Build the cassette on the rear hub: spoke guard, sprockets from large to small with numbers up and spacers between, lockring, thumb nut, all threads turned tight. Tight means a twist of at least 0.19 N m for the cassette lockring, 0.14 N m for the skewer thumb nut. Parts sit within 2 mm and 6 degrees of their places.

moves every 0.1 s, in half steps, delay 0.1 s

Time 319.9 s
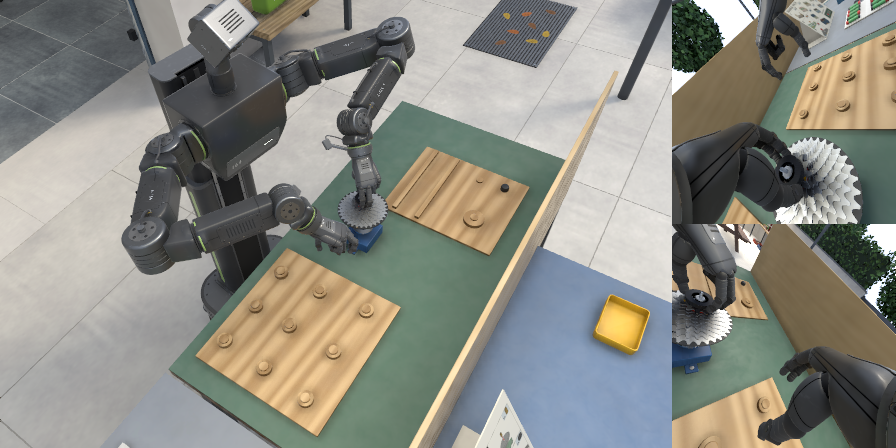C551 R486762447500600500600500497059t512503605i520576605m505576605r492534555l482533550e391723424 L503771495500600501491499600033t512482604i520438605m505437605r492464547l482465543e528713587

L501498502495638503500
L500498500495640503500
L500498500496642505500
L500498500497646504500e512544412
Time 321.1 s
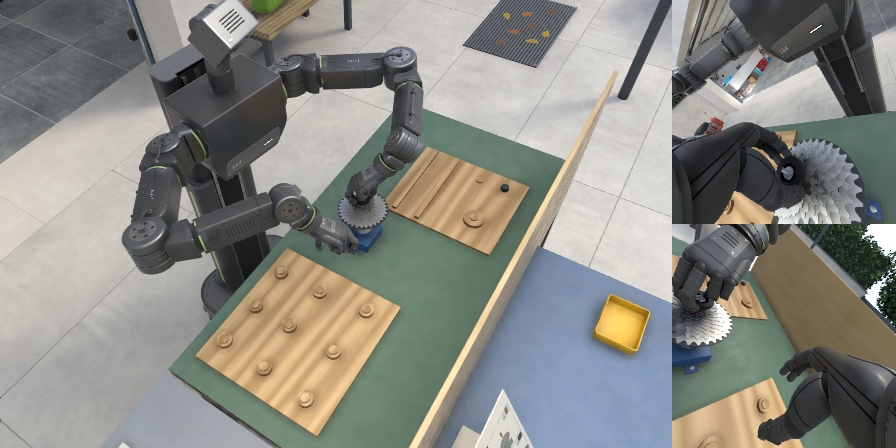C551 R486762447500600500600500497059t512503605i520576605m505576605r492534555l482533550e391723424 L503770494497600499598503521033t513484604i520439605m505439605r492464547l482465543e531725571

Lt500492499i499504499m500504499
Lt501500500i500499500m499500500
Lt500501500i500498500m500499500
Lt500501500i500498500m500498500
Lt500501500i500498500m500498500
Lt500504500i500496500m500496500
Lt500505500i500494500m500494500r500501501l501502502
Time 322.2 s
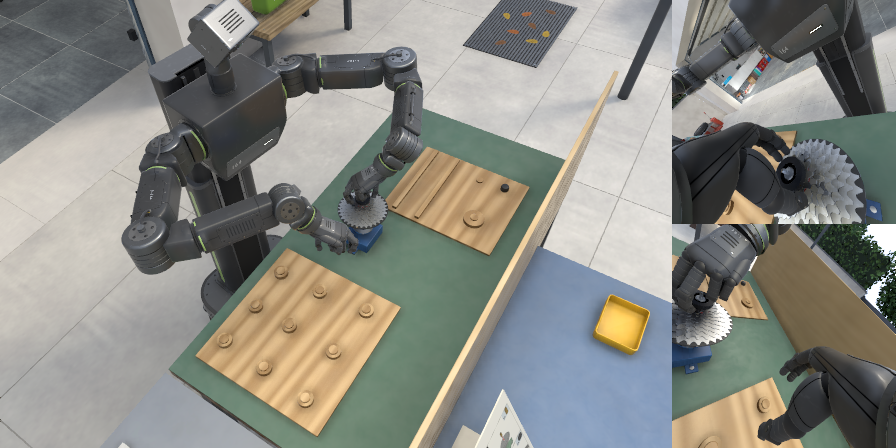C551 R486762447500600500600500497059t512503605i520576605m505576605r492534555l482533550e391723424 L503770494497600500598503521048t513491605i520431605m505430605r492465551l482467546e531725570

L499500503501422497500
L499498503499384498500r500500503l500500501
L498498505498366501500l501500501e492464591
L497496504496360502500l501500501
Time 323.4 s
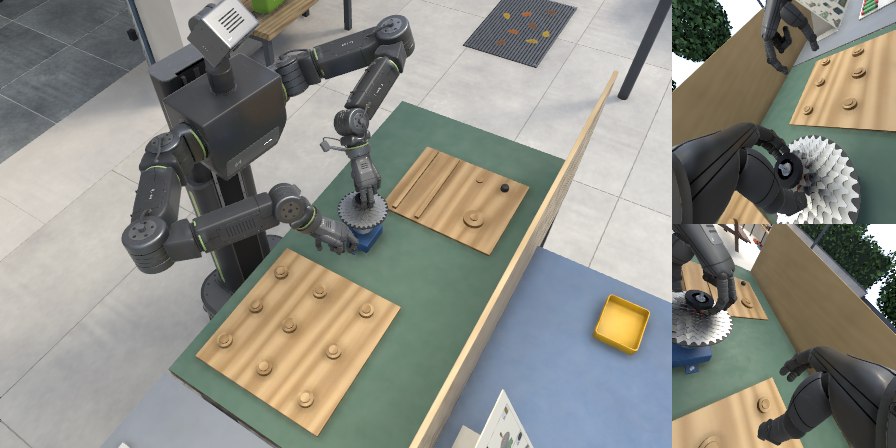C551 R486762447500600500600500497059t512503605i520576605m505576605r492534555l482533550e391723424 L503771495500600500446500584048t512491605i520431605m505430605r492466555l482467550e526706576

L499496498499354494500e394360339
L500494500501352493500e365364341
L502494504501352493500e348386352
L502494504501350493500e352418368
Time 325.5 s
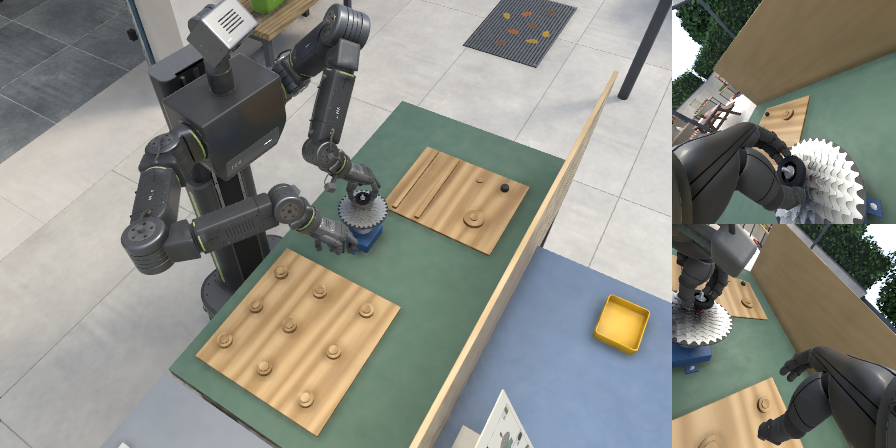C551 R486761447500600500600500497059t512503605i520576605m505576605r492534555l482533550e391723424 L504770494502600501401502510035t513485605i520436605m505437605r492466555l482467550e498677548

L496500502498646501500t500488498i499506499m500506498l501500498e628572638
L496500502498646501500r500500497l501500498e642616655
L497498504498644501500t500489498i499507499m500508498l501500498e626638659
L500498504497644499500r500500498l500500498e593636648
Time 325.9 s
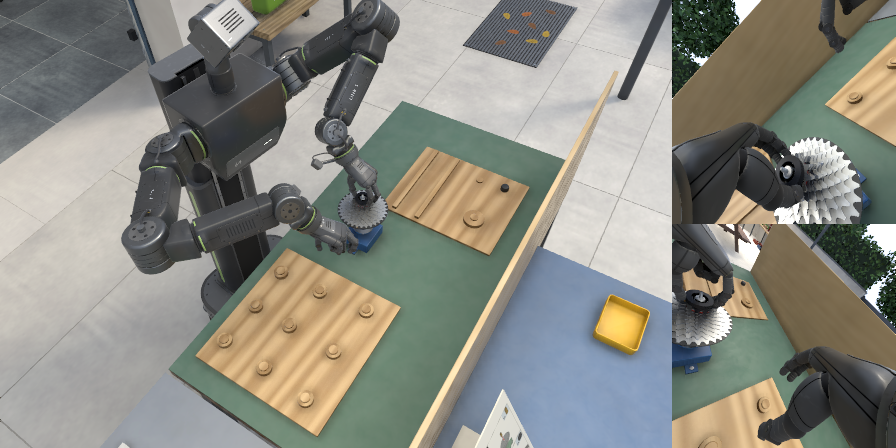C551 R486762447500600500600500497059t512503605i520576605m505576605r492534555l482533550e391723424 L503770494500600500430500572034t512483604i520437605m505437605r492466552l483467547e518690570

L500498504497640499500r500500498l500500498
L500498504497636499500e528572587
L499498503496630502500r500500498l500500498e522566554
L500498500495628503500
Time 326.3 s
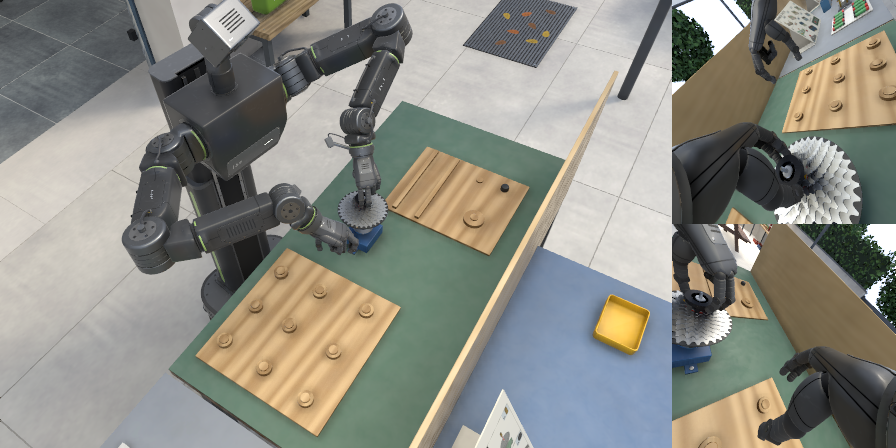C551 R486762447500600500600500497059t512503605i520576605m505576605r492534555l482533550e391723424 L503770495501600501507499600033t512483604i520437605m504437605r492466550l482467545e525704586

L500498500496626505500
L500498500496632505500r499499498l500499499
L498498501498638505500e522568439
L497498499498644505500
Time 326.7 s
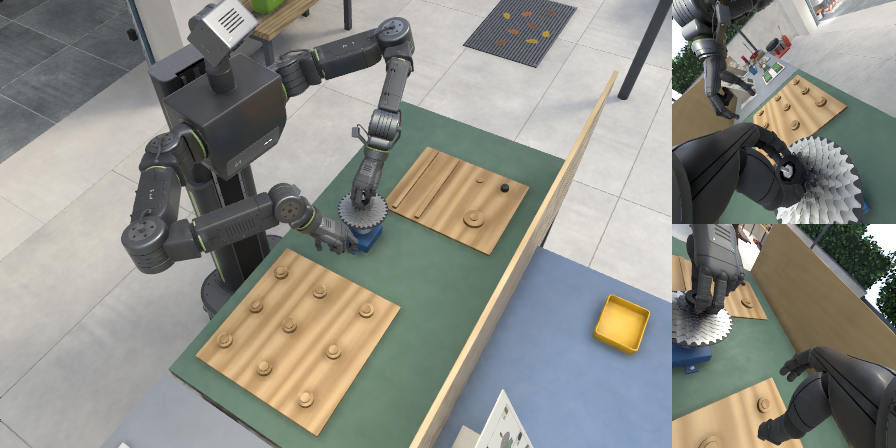C551 R486761447500600500600500497059t512503605i520576605m505576605r492534555l482533550e391723424 L504770495502600500563499577033t513483604i520437605m504437605r491466548l482466544e529716584

L496496500499642507500
L496496500499606507500e502526415
L496496500501564506500
hold
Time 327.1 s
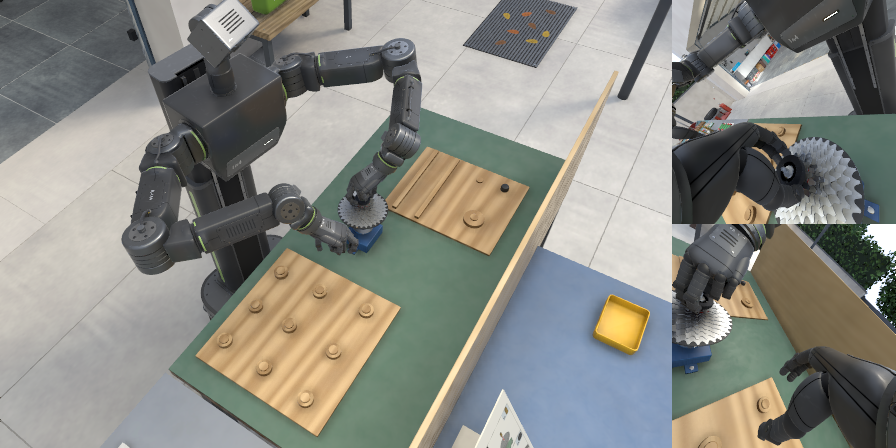C551 R486762447500600500600500497059t512503605i520576605m505576605r492534555l482533550e391723424 L504770494499600500597501526033t514484604i520437605m505438605r491466548l482466544e530721571

hold
L496498502500504500500
Lt498488498m501506499r500499499l500499499
hold
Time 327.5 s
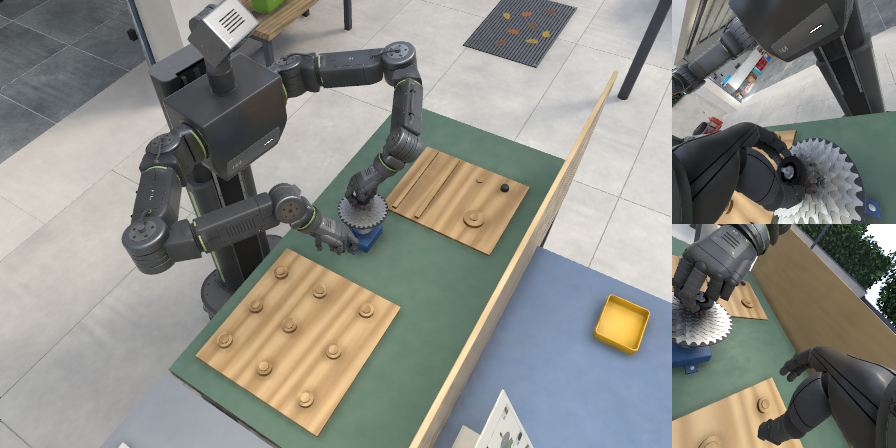C551 R486761447500600500600500497059t512503605i520576605m505576605r492534555l482533550e391723424 L504770494498600500598502521034t513484605i520438605m505438605r491465548l482466543e530721570

Lt498490498i500505499m501504499
Lt500496500i500502500m500502500
Lt501500500i500499500m499500500r500501501l500501501
Lt501501500i499498500m499499500
Lt501501500i500498500m500498500
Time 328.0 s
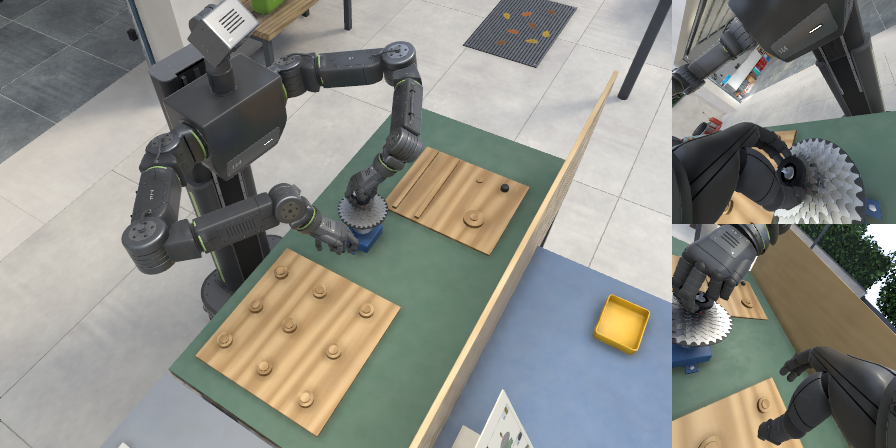C551 R486762447500600500600500497059t512503605i520576605m505576605r492534555l482533550e391723424 L503770494498600500598502521038t513487605i520436605m505436606r492466548l481466544e530721570

Lt500502500i500497500m500497500
Lt500505500i500495500m500495500
Li500495500m500495500r500501502l501501503
Lr500500505
Lt499501500r500500504
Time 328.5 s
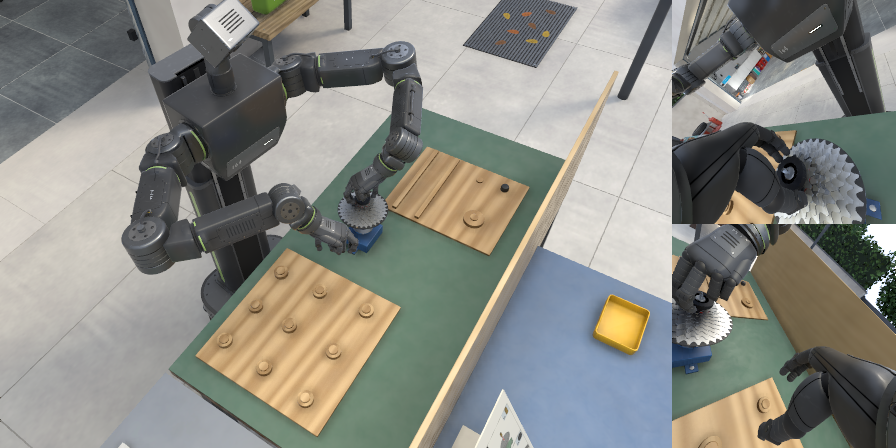C551 R486762447500600500600500497059t512503605i520576605m505576605r492534555l482533550e391723424 L503770494498600500598502521047t513491605i520431605m505431606r492467550l482467546e530721570

L499498503500494500500m501499500r500501503l500500501
L499498503500460500500r500500502l500500501
L499500503499416498500r500500502l500500501e500484564
L497500504499382498500l500500501
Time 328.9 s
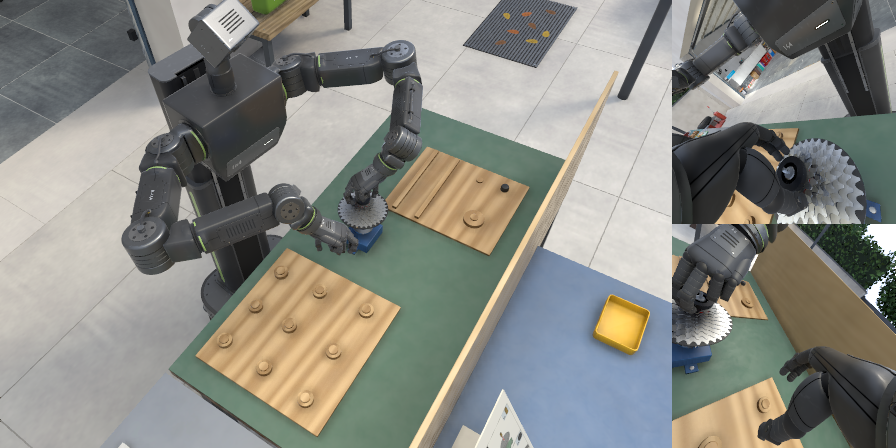C551 R486762447500600500600500497059t512503605i520576605m505576605r492534555l482533550e391723424 L504771494499600500593501538048t512492605i520431605m505431606r492467554l482467547e530720574

L497498504497364499500r500500502l500500501
L497496504496362502500l500500501e480438572
L496494502495366503500l500500501
L494494501496372502500l501500501e476432524
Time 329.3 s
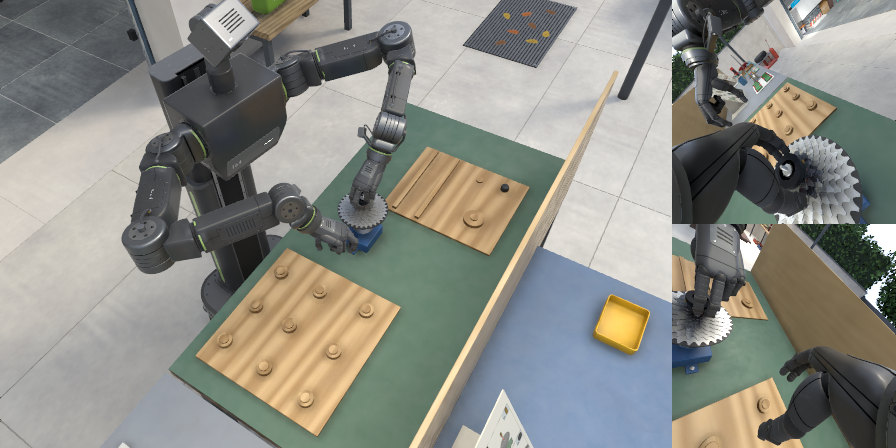C551 R486761447500600500600500497059t512503605i520576605m505576605r492534555l482533550e391723424 L504771495501600501543499590048t512491605i520431605m506430606r492467556l482467549e528712586

L492494502496376500500l501500501e488468504
L493494499496376500500e499488480
L496494497495368498500l500500501
L500494496494360497500m500501499e491466412
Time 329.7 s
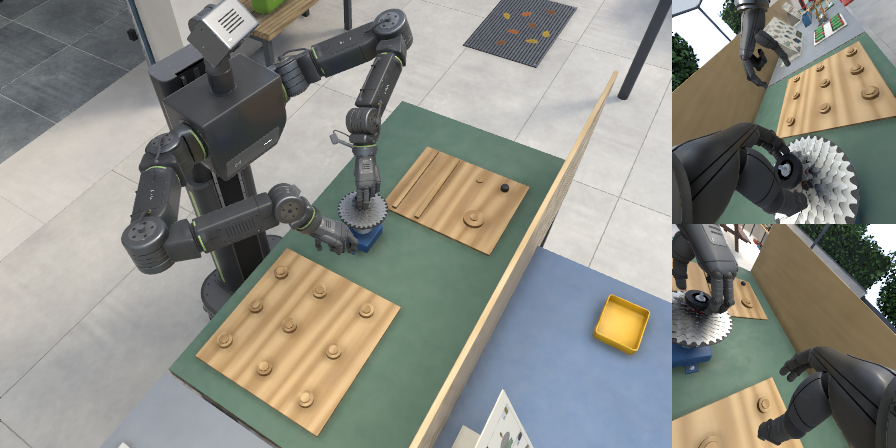C551 R486761447500600500600500497059t512503605i520576605m505576605r492534555l482533550e391723424 L503771495499600501468498595049t512491605i520431605m506430606r492467556l482467550e526707585

L500494496494354497500e469430378
L498494496494354494500e435392353
L499496498499352494500e396368340
L500496500501352493500e362368340
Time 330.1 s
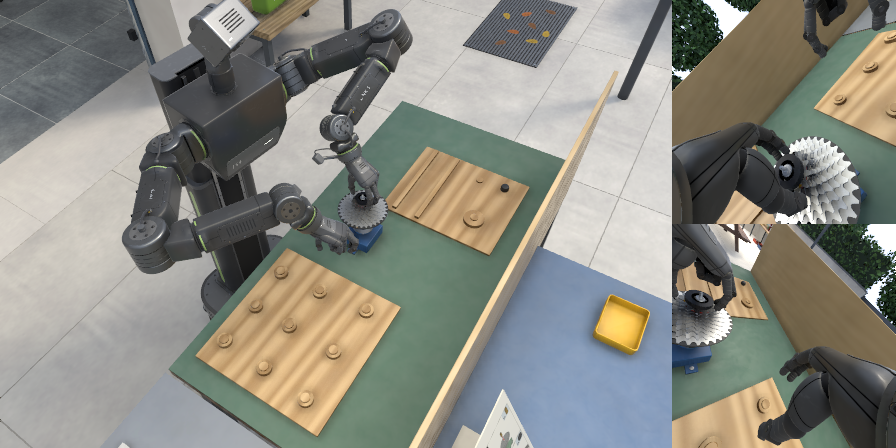C551 R486762447500600500600500497059t512503605i520576605m505576605r492534555l482533550e391723424 L503771494499600500415499553048t512492605i520431605m506430605r492467556l482467550e519693565

L503494501501350493500e353392352
L502492504501350493500e368432371
L502492504501350493500e382464386
L499494503502366495500e407486407
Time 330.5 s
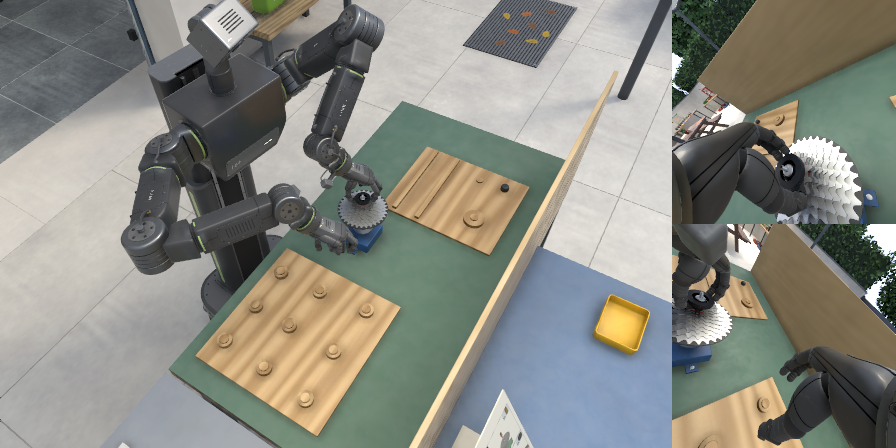C551 R485761447500600500600500497059t512503605i520576605m505576605r492534555l482533550e391723424 L503771495501600501403501475048t512492605i520431605m506431605r492467556l482467550e499680544

L498496501500406496500
hold
hold
L499498503500492500500
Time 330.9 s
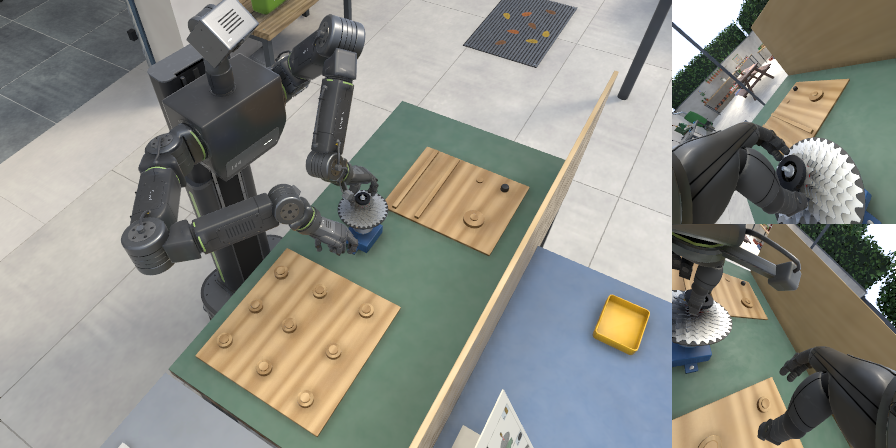C551 R486762447500600500600500497059t512503605i520576605m505576605r492534555l482533550e391723424 L503770494502600501421502439048t512492605i520431605m506431605r492467556l482467550e491679537

hold
hold
hold
Lt500497500i500504500m500504501
L499500503t500496500i500505500
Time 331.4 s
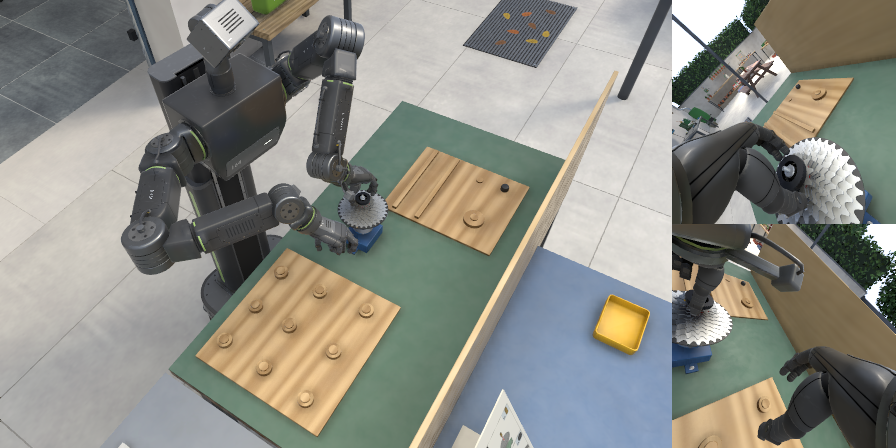C551 R486762447500600500600500497059t512503605i520576605m505576605r492534555l482533550e391723424 L503770494502600502422502438048t512491605i520431605m506431605r492467556l482467550e491679537

Lt500496500i500505500m500505500
Lt500496500i500505500m500506500
Lt500496500i500500501m500506500
Lt500496500i500499500m499500500
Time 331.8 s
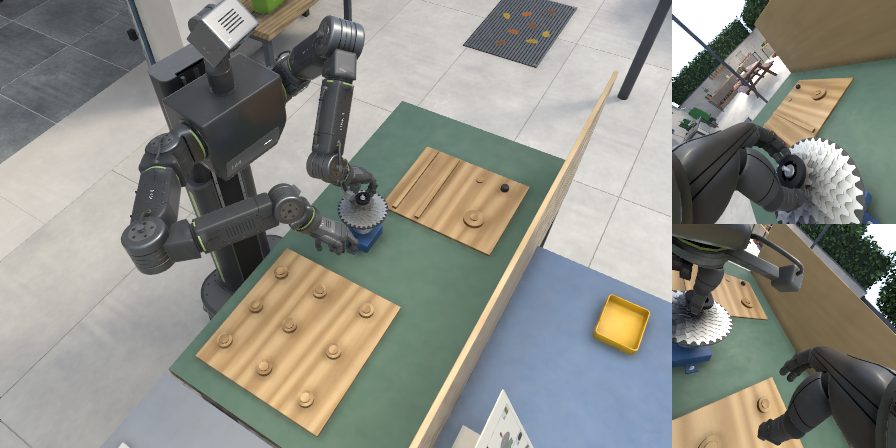C551 R486762447500600500600500497059t512503605i520576605m505576605r492534555l482533550e391723424 L503770494502600502422502438038t513487605i520436605m506437606r492467556l482467550e491679537

Lt500495500
Lt500498499i500504499m500503499
Lt500494498i499506499m500507498r500499498l500500499
Lt501492498i499507499m500509498r500500497l500500498
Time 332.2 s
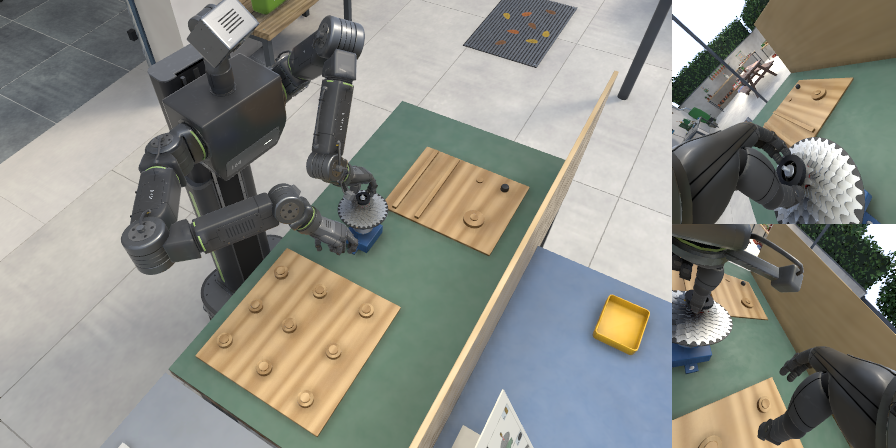C551 R486762447500600500600500497059t512503605i520576605m505576605r492534555l482533550e391723424 L503770494502600502422502438036t513484605i520435605m505436606r492467556l482467550e491679537

L499500503500514500500m500507498l501500498
L499498503500554500500i500505500m500506499r500500498l501500498
L499498503500596500500t500492499m500505499r500500498l501500498
L497498504501626502500r500500498l500500498e550490573
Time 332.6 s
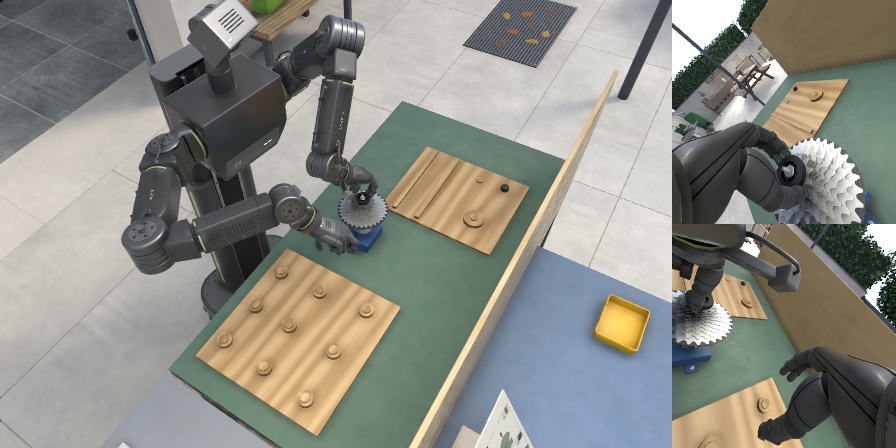C551 R486762447500600500600500497059t512503605i520576605m505576605r492534555l482533550e391723424 L503770494502600501414503450034t513484604i520437605m505438605r492466553l483467547e492678540

L499498503500638500500t499491499m501506499r500500498l500500498e578506595
L496500502498644501500t500490498i499505499r500500498l500500498e598524611
L496500502498646501500t500488498i499506499m500507498r500500498e621558633
L494498501498646501500i499505499r500499498l500499498e637600651
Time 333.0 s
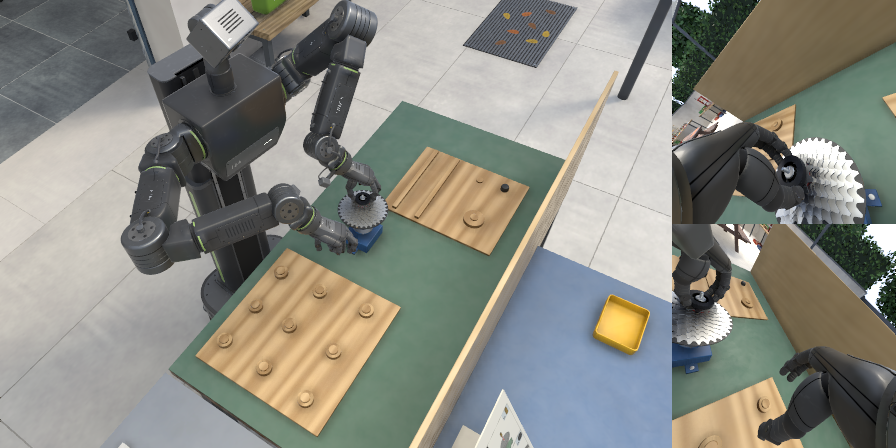C551 R486761447500600500600500497059t512503605i520576605m505576605r492534555l482533550e391723424 L504770494502600501402502522034t513485604i520438605m505438606r492467550l482467545e506680556

L496498502498646501500e633636660
L497498504498646501500i499506499r500499499e600630653
L500500504497644499500l500499499e566614632
L497500504497638499500
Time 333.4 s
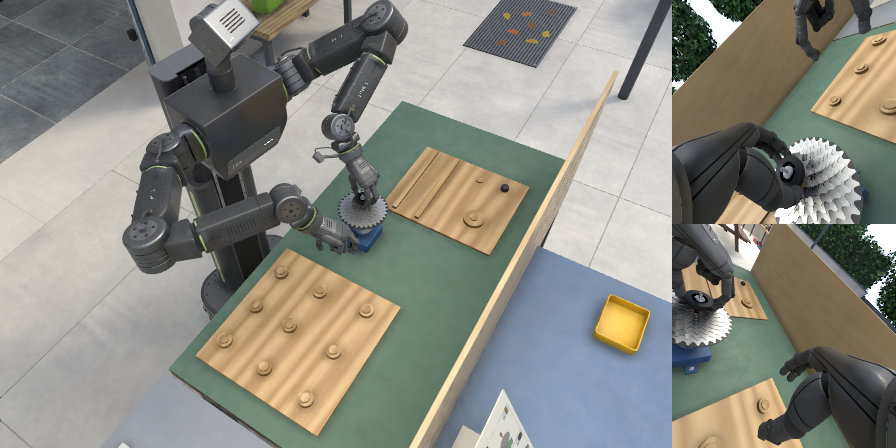C551 R486762447500600500600500497059t512503605i520576605m505576605r492534555l482533550e391723424 L503771495501600501457500590034t512483604i520437605m504437606r492466548l482466543e523698579

L499498503496632502500t501490498r499499499e523566565
L501498502496628502500
L500498500496626505500
L500498500496630505500
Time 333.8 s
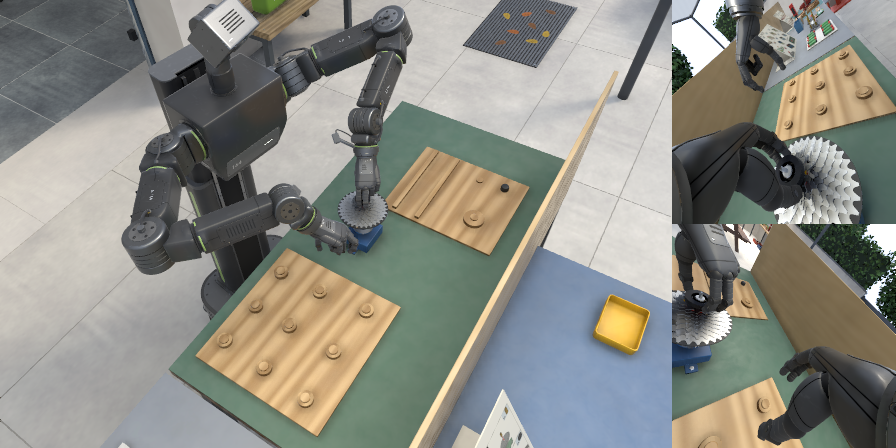C551 R486762447500600500600500497059t512503605i520576605m505576605r492534555l482533550e391723424 L504771495501600501518499598034t512483604i520437605m504437606r491465547l482465543e527709587

L498498501497638506500
L496498500498644505500e519562422
L496498500499646507500
L496496500499620507500
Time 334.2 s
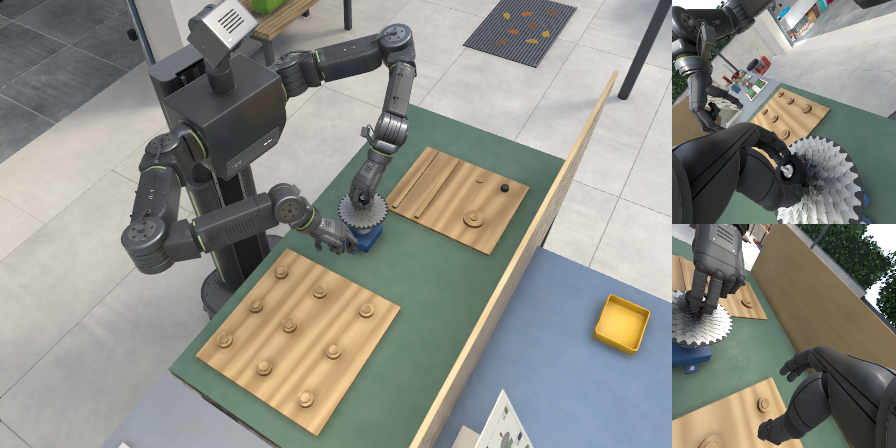C551 R486761447500600500600500497059t512503605i520576605m505576605r492534555l482533550e391723424 L504771494501600500579499561034t513483604i520436605m504437605r491465547l482465543e530719578

L494496501499578507500
hold
Lt498491499m501506498r500499499
Lt498493499i500504499m501505499
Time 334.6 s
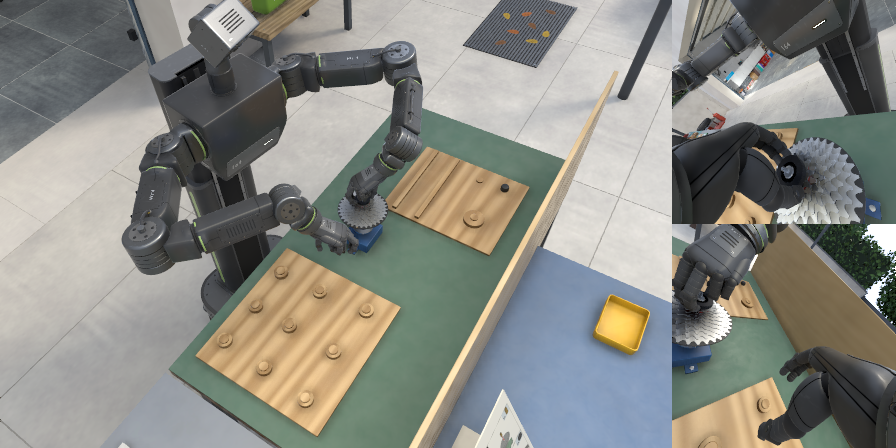C551 R486762447500600500600500497059t512503605i520576605m505576605r492534555l482533550e391723424 L504771494498600499597502522034t513484604i520438605m505438605r491465547l482465543e530722571

Lt499491499r500499500
Lt500492499i500502500m501504499
Lt500496499i500501500m500502499
Lt500499500i499500500m499500500
Lt500501500i500499500m500499500
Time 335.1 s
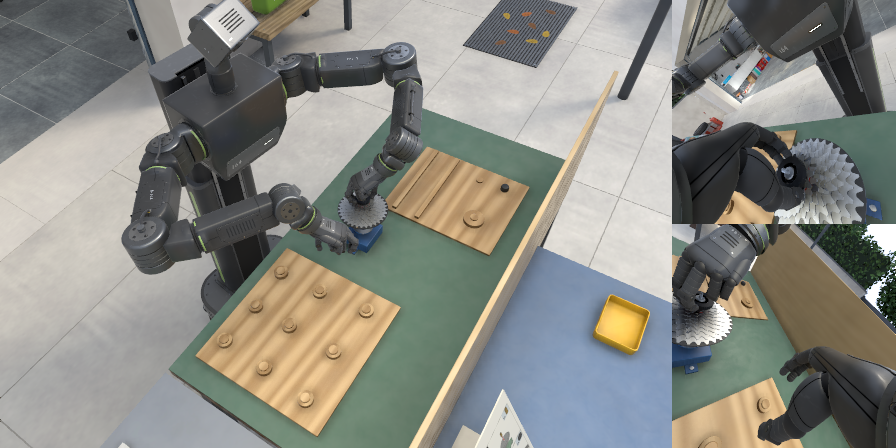C551 R486761447500600500600500497059t512503605i520576605m505576605r492534555l482533550e391723424 L503770494498600499598502521037t512487605i520438605m505438606r491464547l482465543e530722570

Lt500501500i500498500m500498500
Lt500502500i500497500m500497500
Lt500503500i500496500m500496500
Lt500505500i500495500m500494500r500500501l500502502
L499500503t501503500i500496500r500502505l500502504
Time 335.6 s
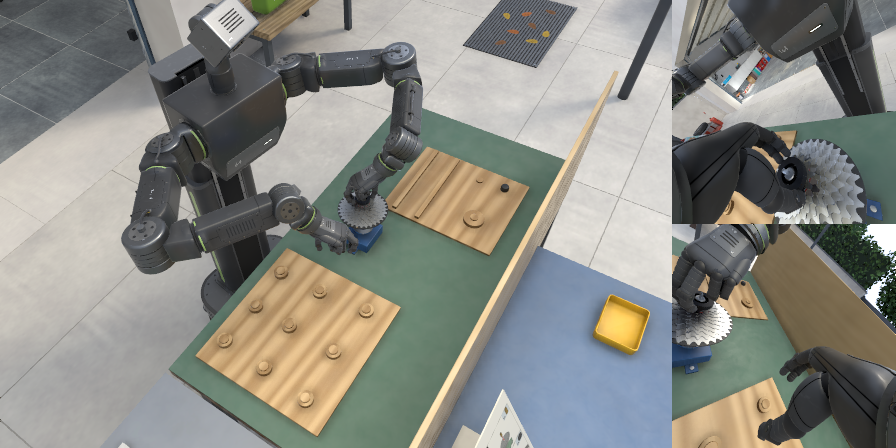C551 R486762447500600500600500497059t512503605i520576605m505576605r492534555l482533550e391723424 L503770494498600499598502521045t512490605i520433605m505433606r491464547l482466543e530722570

Lr500501503l500501503
Lr500501505l501500505
L498500501502472499500r500501504e500490516
L498500501502428499500
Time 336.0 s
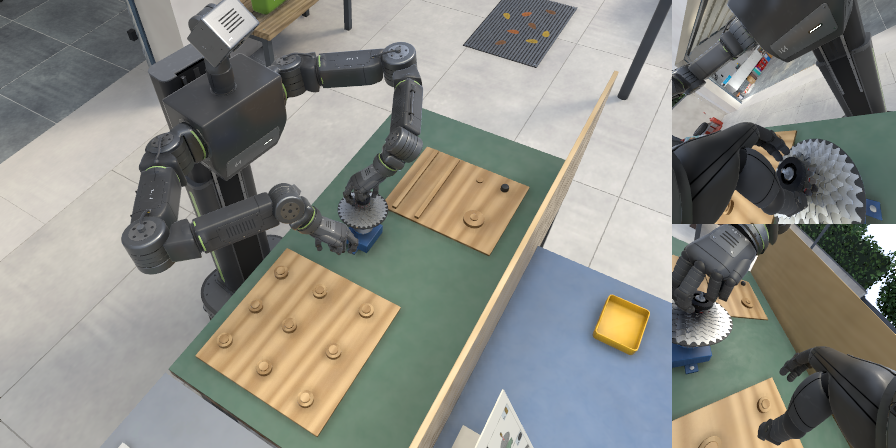C551 R486762447500600500600500497059t512503605i520576605m505576605r492534555l482533550e391723424 L503770494498600500597502524048t513492605i520431605m505430606r491466553l482467549e530722571

L499498503499388498500e496470582
L500498504499366498500t500499500r500500501
L497496504497362499500e482442577
L496496502496366500500
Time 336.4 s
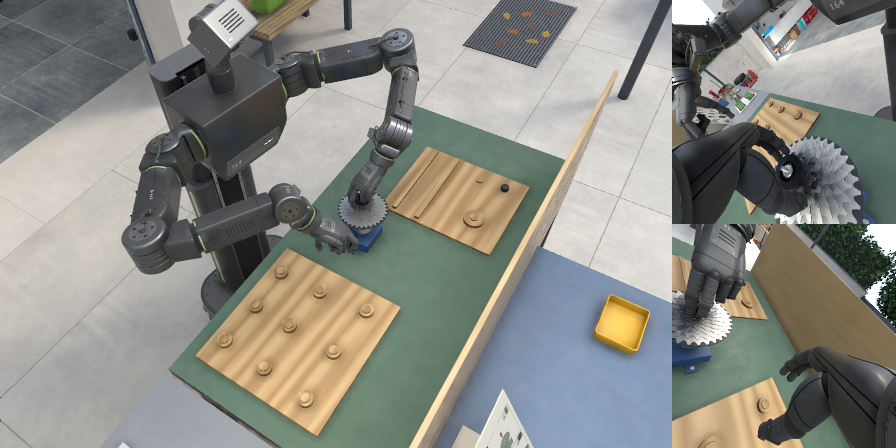C551 R486761447500600500600500497059t512503605i520576605m505576605r492534555l482533550e391723424 L504771495501600501563499578048t513491605i520431605m505430606r491466555l482467550e529715583

L494496501494372501500e477436533
L492496502495374503500e488468511
L494494501494374501500e496484488
L497494499495368498500
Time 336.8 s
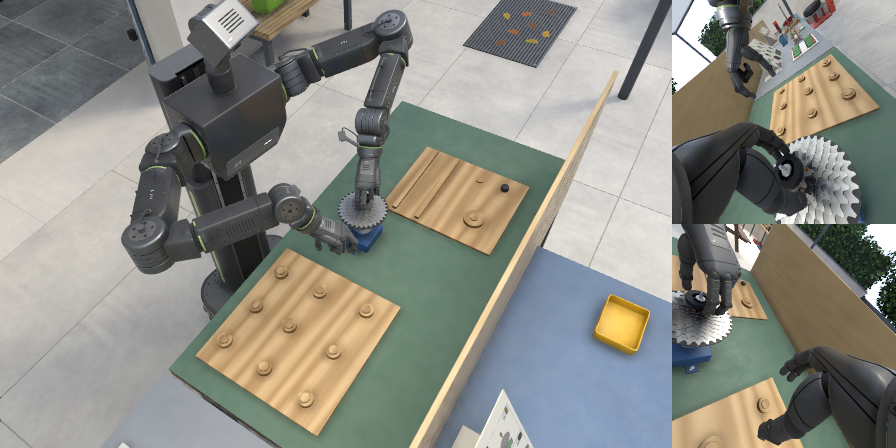C551 R486761447500600500600500497059t512503605i520576605m505576605r492534555l482533550e391723424 L503771495500600501498499600048t513491605i520431605m505430606r491466555l482467550e527708587

L498494496494360497500e495472419
L497494495494354497500e476440383
L497496495495352496500m500501499e446402357
L498496496497352495500e406372341
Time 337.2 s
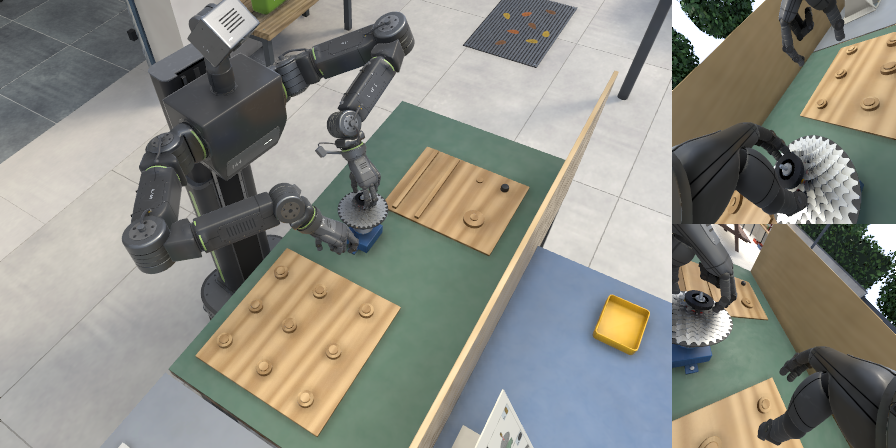C551 R486762447500600500600500497059t512503605i520576605m505576605r492534555l482533550e391723424 L503771495499600500429499571048t513491605i520431605m505430605r491466555l482467550e524701572

L500496500501352493500e371366340
L502494504501350493500e351382348
L502494504501350493500m500500501e358418365
L502494504502350495500e372452380
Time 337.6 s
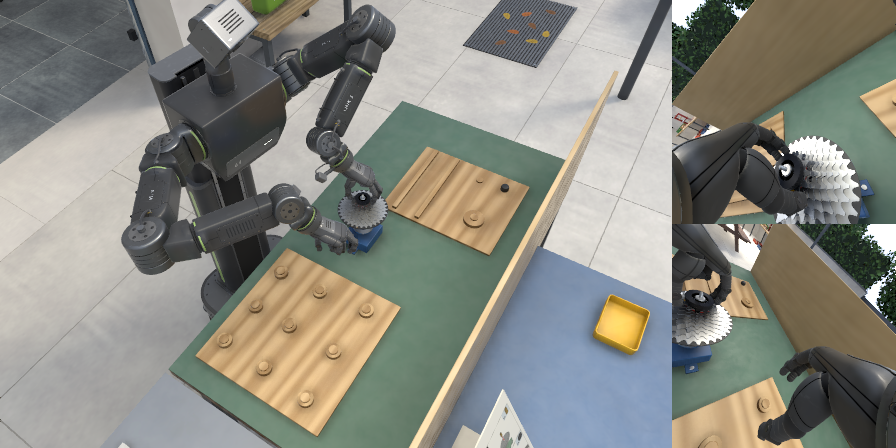C551 R486761447500600500600500497059t512503605i520576605m505576605r492534555l482533550e391723424 L503771494500600500400500498048t513491605i520431605m505430605r491466555l482467550e504682549

L501494502502356495500e401482399
L498494501501392497500
L496496500501436497500
hold
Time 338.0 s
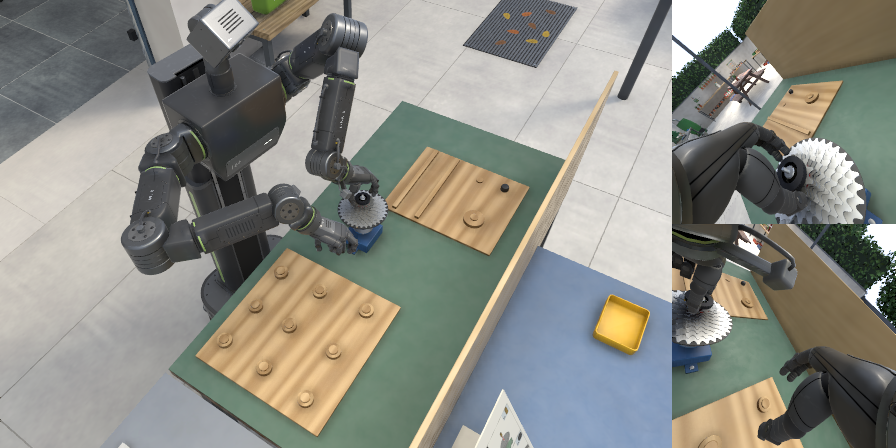C551 R486762447500600500600500497059t512503605i520576605m505576605r492534555l482533550e391723424 L503770494502600501421502439048t513491605i520431605m505430606r491466555l482467550e492679537

L497498504500490500500
hold
hold
Lt500498500i500502500m500503500
L501500502t500495500i500505500m500505500
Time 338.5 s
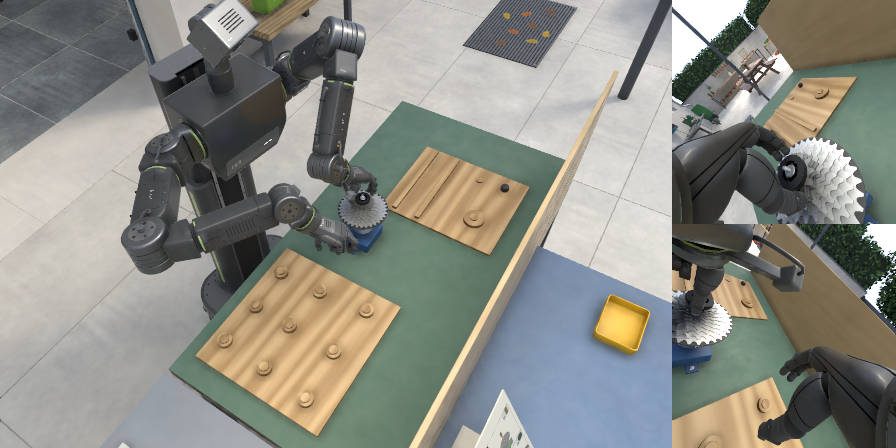C551 R486762447500600500600500497059t512503605i520576605m505576605r492534555l482533550e391723424 L503770494502600502424502435048t513491605i520431605m505430606r491466555l482467550e492680536

Li500505500m500505500
Lt500496500i500505500m500506500
L499500503t500496500i500505500m500506500
Lt500496500i500501500m500506500
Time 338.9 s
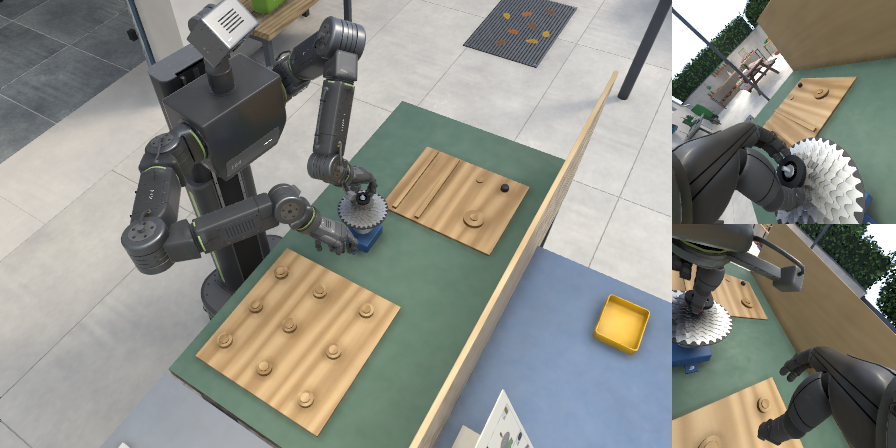C551 R486762447500600500600500497059t512503605i520576605m505576605r492534555l482533550e391723424 L503770494502600502424502435037t513486605i520436605m505437606r491466555l482467550e492680536

Lt500499500i500501500m500502499
Lt500495499i500503499m500503498r500500499
Lt500490498i499506499m500505498r500500497l500500498
Lt501488498i499507499m500507498
L499500503500504500500t501489498l501500498
L499500503500540500500t501489498i499507499m500508498r500500498l501500498
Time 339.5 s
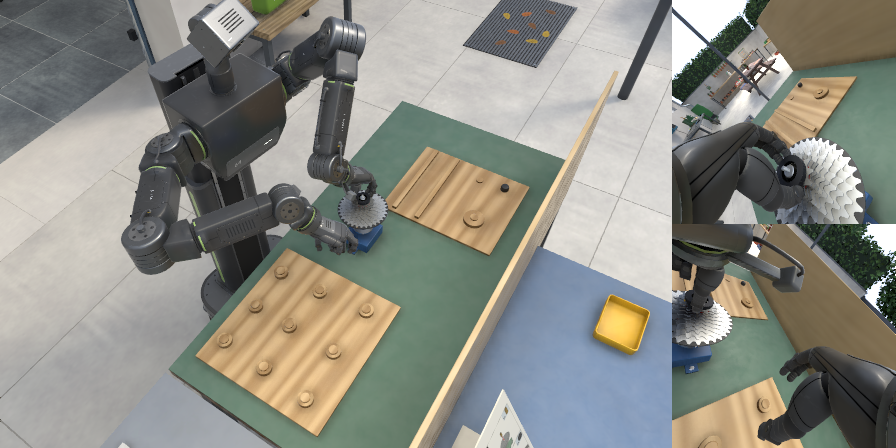C551 R486762447500600500600500497059t512503605i520576605m505576605r492534555l482533550e391723424 L503771494502600502423502436034t513484604i520437605m505438605r492466553l482467548e492680536

L499498503500584500500r500500498e501476536
L499498503500620500500m500507498r500500498l500500498e529480562
L497500504500638500500e567500587
L498500501500644500500i500507499r500500498l500500498e591516606
